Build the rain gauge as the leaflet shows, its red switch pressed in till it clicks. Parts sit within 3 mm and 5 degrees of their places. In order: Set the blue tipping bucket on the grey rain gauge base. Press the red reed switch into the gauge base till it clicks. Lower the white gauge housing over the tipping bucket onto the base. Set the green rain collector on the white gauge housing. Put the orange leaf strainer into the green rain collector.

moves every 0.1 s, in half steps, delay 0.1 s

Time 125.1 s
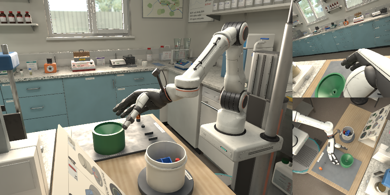C518 R473585441425561475469501595136t521486676i530646678m506647678r482648673l461644648e600506493

R470528491
R475522492
R479520494
R482518497
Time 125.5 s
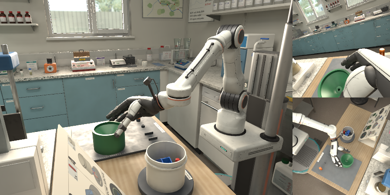C518 R466591438425561475469501595136t521486676i530646678m506647678r482648673l461644648e594510487

R483514498
R490508498
hold
hold
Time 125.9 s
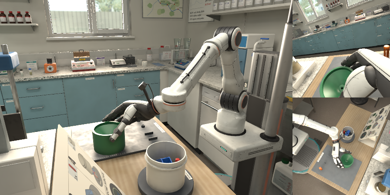C518 R462595437425561475469501595136t521486676i530646678m506647678r482648673l461644648e590511484

hold
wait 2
Rt500508501i500496500m500496500r500495500l500495502
hold
Rt500507501i500498500m500495500r500495500l500495502
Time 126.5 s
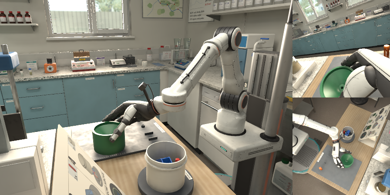C518 R462595437425561475469501595136t521488676i530644678m506646678r482647673l461641649e590511484

Rt500501501i500505499m500495500r500495500l499496502
Ri500506498m500495500r500495500l499494503
Rm500495500r500495500l499494502
Rt500501500m500495500r500495500l500496501
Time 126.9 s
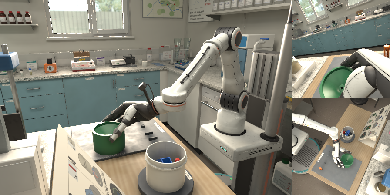C518 R462595437425561475469501595130t521489677i530643679m506639678r482639673l461630654e590511484

Rm499500500r500499500l500502499
Rt500510502i500499500m500499500r500501500l500512495
Rt500521504i500495501m500496500
Rt501528504i499492502m500493500
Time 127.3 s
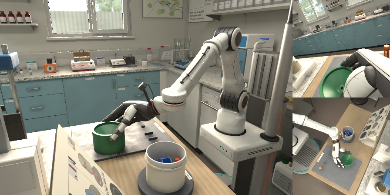C518 R462595437425561475469501595128t521490676i530641679m506638678r483637673l461631653e590511484

Ri499492502
R501492504i499490502m500492500l500500501
R501480504t500524503m500491500
R501466502
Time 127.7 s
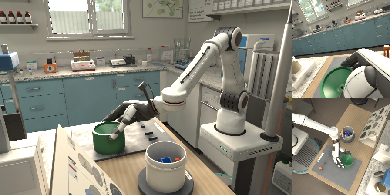C518 R462594437425561475469501595125t521493677i530642679m505638678r482637673l461638650e590511485

R501458502
R501456502
R501460502
R503472503
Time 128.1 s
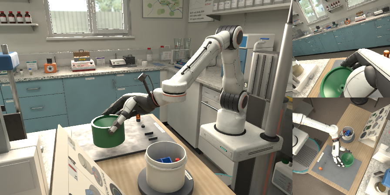C518 R462586437425561475469501595125t521493677i530641679m505637678r482637673l461638651e592510487

R501484502
hold
R501498502501500502500
R503498503
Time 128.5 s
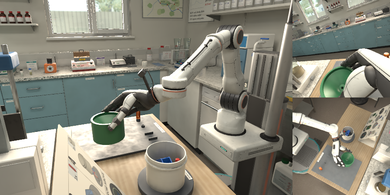C518 R462584437425562475469501595125t521493677i530641679m505637678r482637673l461637651e593510487

hold
R509490495
R523478481500498500500
R542462463500496500500
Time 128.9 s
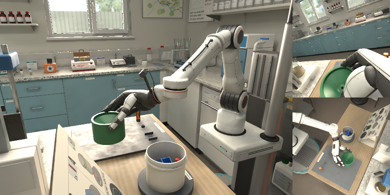C518 R463583435425561475469500595125t521493677i530641679m505637678r482637673l461637651e594510487

R558450448498494501500
R565444437498494501500
R568442435500492500500
R568444435499492498500
